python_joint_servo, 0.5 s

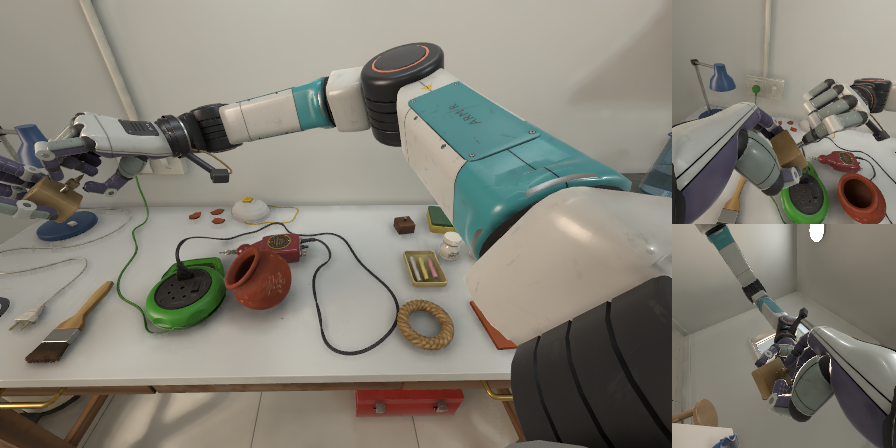R joints 115 39 -119 76 26 60 48, 621 -41 1038, 26 80 -54, -33 60 73, 9, tips 18 28 104, 17 68 105, 6 36 86, -9 31 78, -18 32 70. L joints 115 37 -103 88 -56 33 -146, 626 -19 1024, -23 -68 -70, -94 34 -2, 39, tips 15 -18 122, 21 -73 123, 4 -72 123, -12 -65 119, -28 -67 108. Torso joints 278. Camera 139 -63 1201, 57 -59 -57, -72 -70 0
right.servo_j([1.999, 0.687, -2.072, 1.320, 0.461, 1.041, 0.845])
right.gripper.move(0.009)
right.move_thumb(0.018, 0.028, 0.104)
right.move_index(0.017, 0.068, 0.105)
right.move_middle(0.006, 0.036, 0.086)
right.move_ring(-0.009, 0.031, 0.078)
right.move_little(-0.018, 0.032, 0.070)
left.servo_j([2.011, 0.643, -1.804, 1.537, -0.972, 0.576, -2.552])
left.gripper.move(0.039)
left.move_thumb(0.015, -0.018, 0.122)
left.move_index(0.021, -0.073, 0.123)
left.move_middle(0.004, -0.072, 0.123)
left.move_ring(-0.012, -0.065, 0.119)
left.move_little(-0.028, -0.067, 0.108)
torso.move(0.278)

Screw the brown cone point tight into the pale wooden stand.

right.servo_j([2.019, 0.675, -2.103, 1.320, 0.493, 1.046, 0.832])
right.move_thumb(0.017, 0.027, 0.104)
right.move_index(0.017, 0.069, 0.105)
right.move_little(-0.018, 0.032, 0.071)
left.servo_j([2.012, 0.645, -1.802, 1.535, -0.972, 0.579, -2.552])
left.gripper.move(0.024)
left.move_thumb(0.020, -0.056, 0.108)
left.move_index(0.021, -0.049, 0.117)
left.move_middle(0.005, -0.059, 0.119)
left.move_little(-0.028, -0.066, 0.108)
